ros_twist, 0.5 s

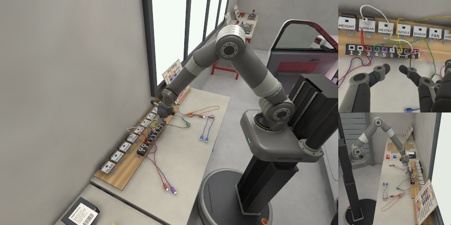R 624 -184 170, 25 -20 -95, -38 -92 9, 23, tips 0 -24 176, 30 124 157, 0 22 178, -30 122 160. Base. Camera 528 639 951, 4 -76 -65, -100 -4 -1

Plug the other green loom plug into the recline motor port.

twist: {linear: {x: -0.134, y: -0.111, z: -0.011}, angular: {x: -0.03, y: -0.05, z: 0.39}}
gripper: {position: 0.022}
thumb: {thumb_x: 0.000, thumb_y: 0.000, thumb_z: 0.000}
index: {index_x: 0.000, index_y: 0.000, index_z: 0.000}
middle: {middle_x: 0.000, middle_y: 0.000, middle_z: 0.000}
ring: {ring_x: 0.000, ring_y: 0.003, ring_z: -0.002}
cmd_vel: {linear: {x: 0.000, y: 0.000}, angular: {z: 0.000}}
